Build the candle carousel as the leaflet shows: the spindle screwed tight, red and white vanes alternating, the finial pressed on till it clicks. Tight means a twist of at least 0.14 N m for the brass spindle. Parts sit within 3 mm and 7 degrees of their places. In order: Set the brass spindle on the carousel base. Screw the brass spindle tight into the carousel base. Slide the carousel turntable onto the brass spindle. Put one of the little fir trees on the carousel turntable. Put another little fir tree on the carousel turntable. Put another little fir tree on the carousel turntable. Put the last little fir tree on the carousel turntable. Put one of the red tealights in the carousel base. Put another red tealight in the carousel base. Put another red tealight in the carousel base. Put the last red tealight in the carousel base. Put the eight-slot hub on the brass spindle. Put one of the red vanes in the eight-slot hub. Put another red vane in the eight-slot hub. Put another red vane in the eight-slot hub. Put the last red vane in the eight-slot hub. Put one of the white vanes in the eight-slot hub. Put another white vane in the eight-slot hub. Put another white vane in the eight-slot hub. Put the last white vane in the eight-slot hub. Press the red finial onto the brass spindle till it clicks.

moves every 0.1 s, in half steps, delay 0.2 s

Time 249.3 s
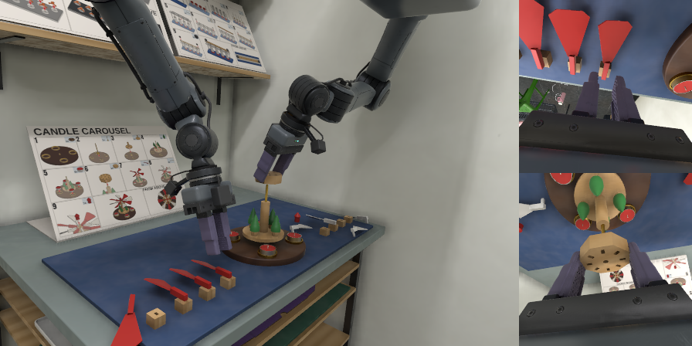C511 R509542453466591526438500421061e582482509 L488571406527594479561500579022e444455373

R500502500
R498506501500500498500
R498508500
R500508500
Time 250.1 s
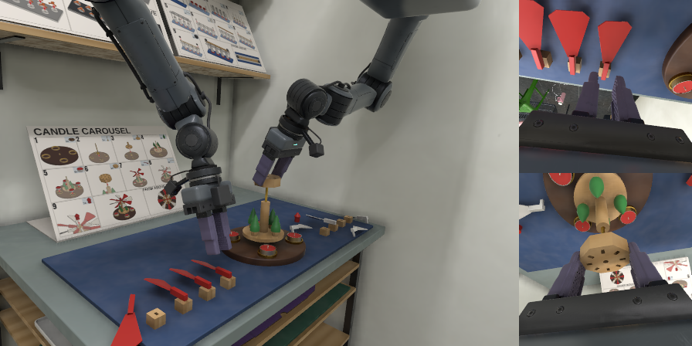C511 R509544453467591526438501421061e583483507 L487571406527594479561500579022e444455373

R500508500
R500508500
R500506500
hold
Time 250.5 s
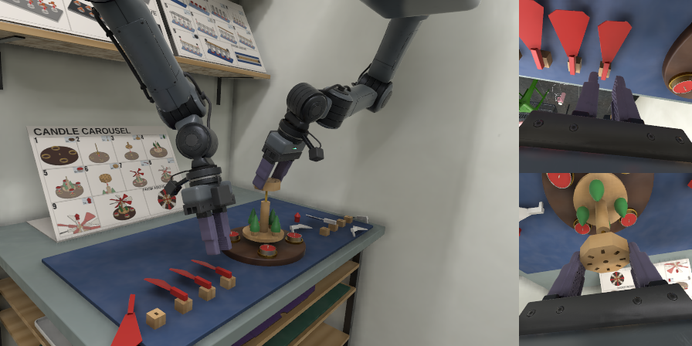C511 R509546453467591526438500421061e583484507 L487571406527594479561500579022e444455373

hold
R500502500
R500514500
R500524500
R500528500
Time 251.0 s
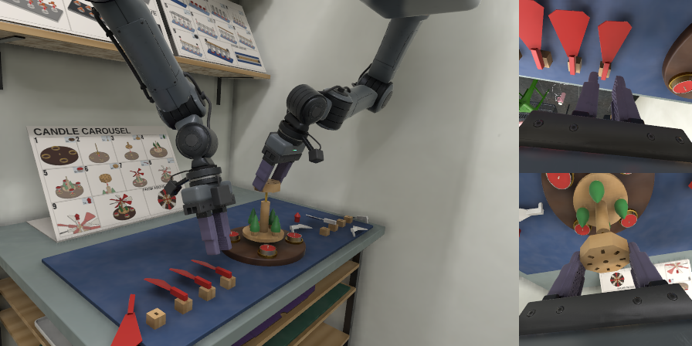C511 R509547453467591526438500421061e583484507 L487571406527594479561500579022e444455373

R500528500
R500522500
R500516500
hold
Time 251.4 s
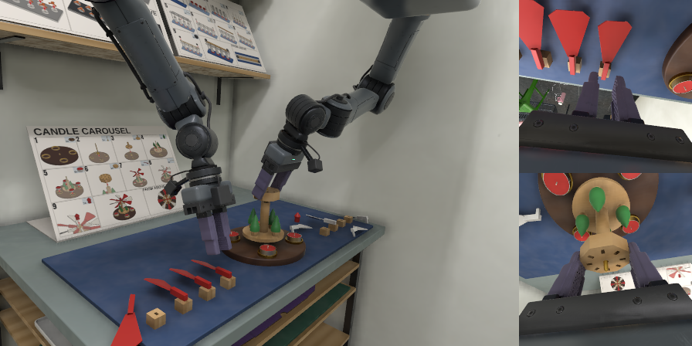C511 R509553453467591526438501421061e584485505 L487571406527594479561500579022e444455373

hold
R500504500
hold
R500500500
hold
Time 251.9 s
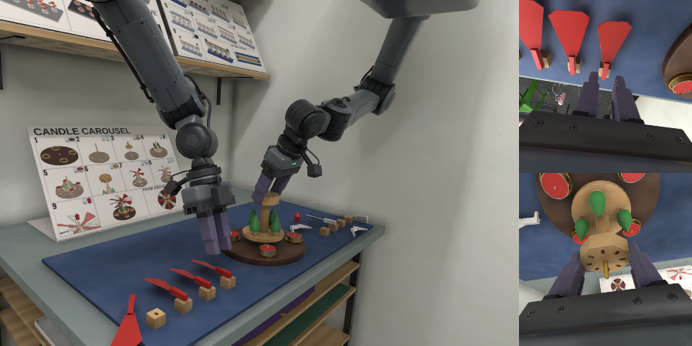C511 R509555453467591526438500421061e585485504 L487571406527594479561500579022e444455373

hold
hold
R500500500500500500513
hold
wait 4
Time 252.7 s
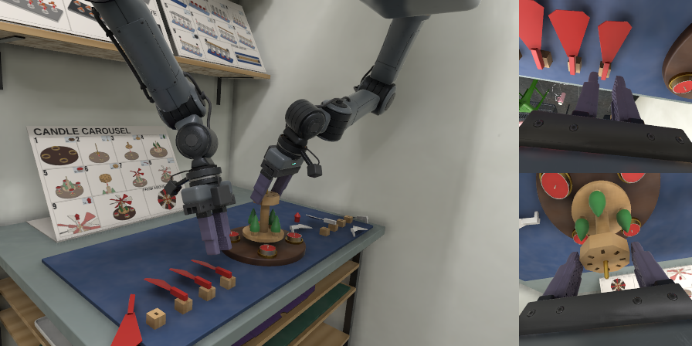C511 R509555453467591526438500421074e585485504 L487571406527594479561500579022e444455373

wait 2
R500480500
R500460500
R500454502
R502460500
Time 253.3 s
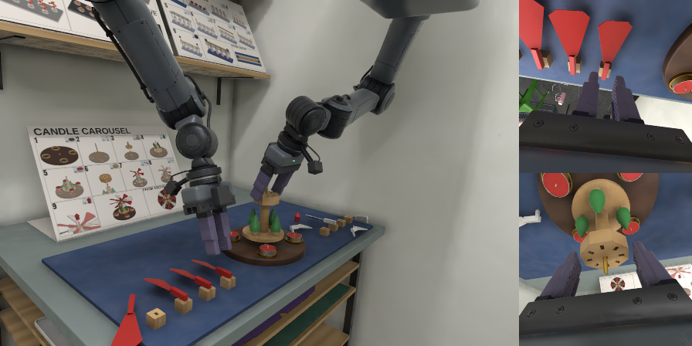C511 R509551453467591526438500421074e584485505 L487571406527594479561500579022e444455373

R500476500
hold
hold
hold
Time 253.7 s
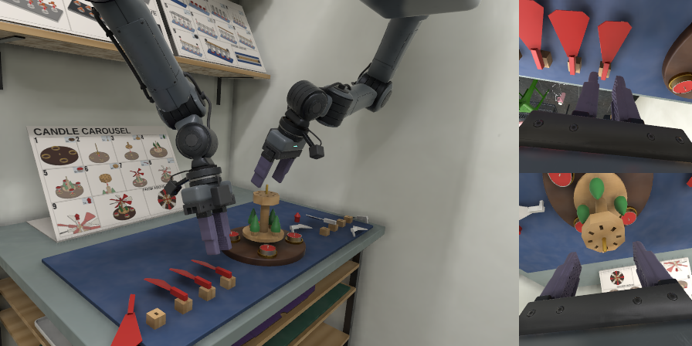C511 R509544453467591526438500421074e583483507 L487571406527594479561500579022e444455373

B499500500
B490500500
B475500500
B463500501
B461500501
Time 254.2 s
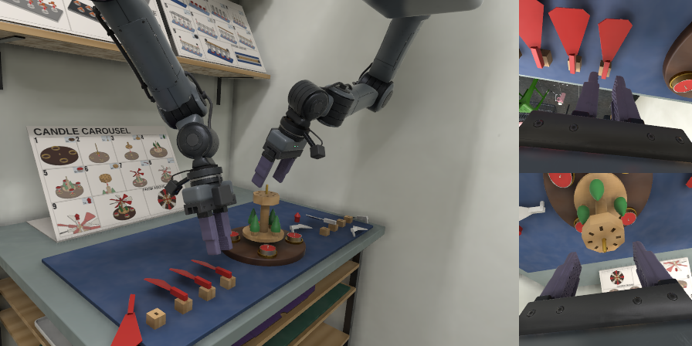C511 R510544452467591526438500421074e584483506 L489570405527594479561500579022e446455372

B470500500
R495498503500500500500 B486500500
R495498505
hold
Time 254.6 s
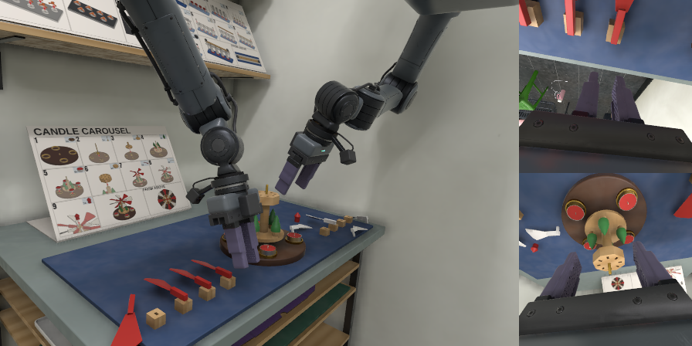C511 R523545441467591526438500421074e596483497 L502571395527594479561500579022e458455362

hold
hold
hold
hold
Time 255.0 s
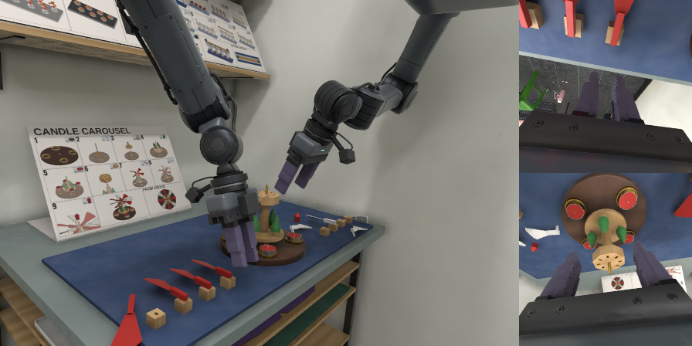C511 R522545442467591526439500421074e597483496 L501571395527594479561500579022e458455361

R497494520499496498500 L483488494
R494488544499490496500 L462480487
R490498566497486495500 L441484482
R488510577497484495500 L427494478
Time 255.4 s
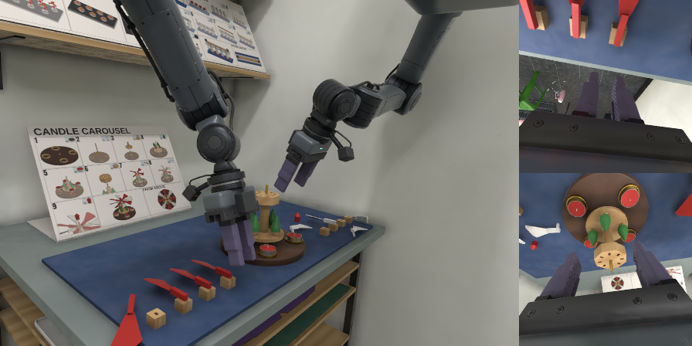C511 R522544445468592524440501420074e599484496 L498569394527594479561500579022e457454361

R491516582499484494500 L424498475
R486514585499484494500 L424500475
R487516587498482493500 L426500476
R488518594498482493500 L442508478
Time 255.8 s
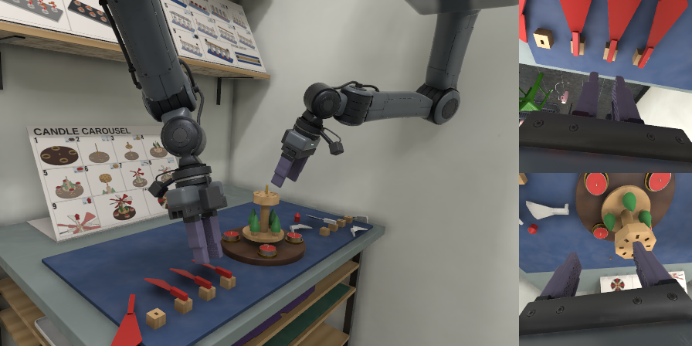C511 R520545462470593519451502413074e619489485 L482567390527594479561500579022e455449355

R487520604498480493500 L463518483
R487520612498480491500e447516421 L480518489
R489522615498480491500e427512454
R485520614498478491500
